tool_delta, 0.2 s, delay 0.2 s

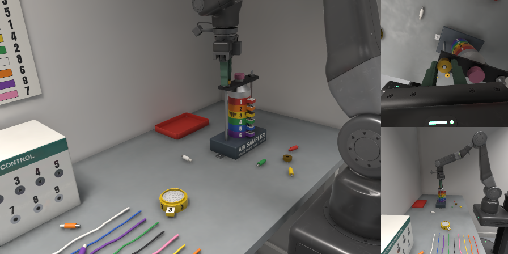R 94 274 964, 1 100 0, 35 0 94, 27. Base. Camera 1323, -2 40 92, 100 5 0

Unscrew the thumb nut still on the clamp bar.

R501500498499500396474 B500500500
